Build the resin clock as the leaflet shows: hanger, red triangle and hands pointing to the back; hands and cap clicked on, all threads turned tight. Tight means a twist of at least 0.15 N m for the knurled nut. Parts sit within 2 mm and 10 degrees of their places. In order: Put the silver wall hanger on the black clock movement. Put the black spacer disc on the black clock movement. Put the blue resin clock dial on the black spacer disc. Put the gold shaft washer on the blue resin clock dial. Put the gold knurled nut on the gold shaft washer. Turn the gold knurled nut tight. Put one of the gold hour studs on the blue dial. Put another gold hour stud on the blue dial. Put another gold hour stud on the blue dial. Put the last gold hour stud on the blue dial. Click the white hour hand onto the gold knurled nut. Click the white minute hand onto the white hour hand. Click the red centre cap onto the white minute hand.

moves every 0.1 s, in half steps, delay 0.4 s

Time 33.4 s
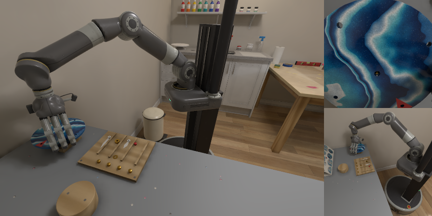C530 R392607376502600498562497421152t500388662i530604670m500608666r470605669e463507437

R500514500500500500500
R500506500
hold
Rt500521511i500483507m500489505
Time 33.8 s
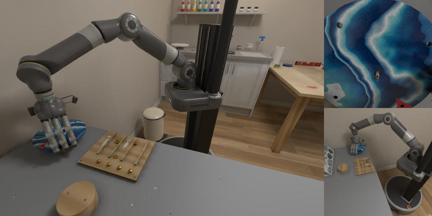C530 R392610376503600499562497421152t500388662i530604670m500608666r470605669e462509437

hold
hold
Rt500511507i500492504m500495503r500494503
Rt500501501i500501500m500501500r500501500
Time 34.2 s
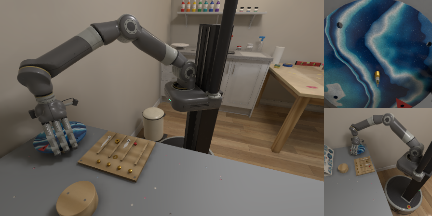C530 R392612376503600498562497421152t500388662i530604670m500608666r470605669e462509437

R500496502t500499499i500502499m500502499r500502499
R500494502t500498498i500503498m500503498r500503498
Rt500497497i500504497m500504497r500503497
R500498500t500496496i500512492m500508496r500512492
R500494500t500496496i500512492m500507496r500512492
